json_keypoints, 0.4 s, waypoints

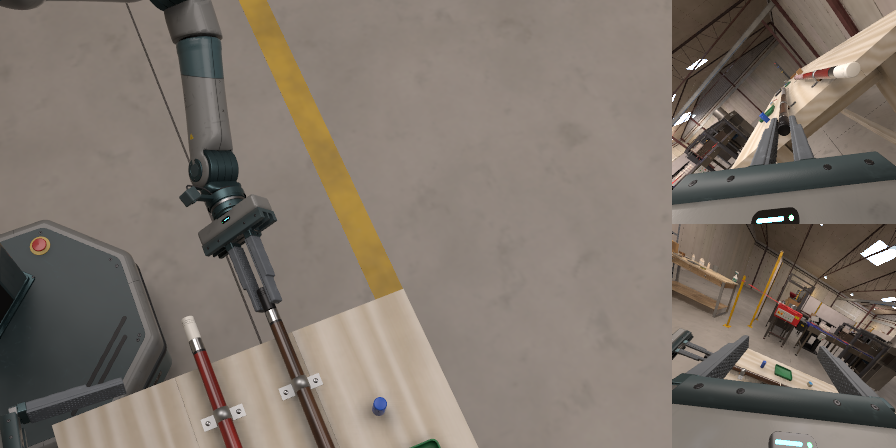R 548 -214 314, 74 67 -7, 65 -68 33, 128. L 579 100 17, 71 -71 0, -58 -58 -57, 20. Camera 845 -339 1444, -14 39 -91, 92 38 2
{"right": {"points": [459.5, -294.3, 322.7, 500.0, -163.4, 289.4, 596.3, -264.4, 338.7]}, "left": {"points": [494.3, 184.4, 16.9, 567.7, 88.0, 5.1, 590.9, 111.2, 28.1]}}

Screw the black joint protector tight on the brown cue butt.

{"right": {"points": [459.5, -294.8, 322.5, 500.1, -163.9, 289.2, 596.4, -264.9, 338.6]}, "left": {"points": [494.7, 183.7, 17.9, 581.4, 100.9, -0.3, 578.8, 97.8, 33.7]}}
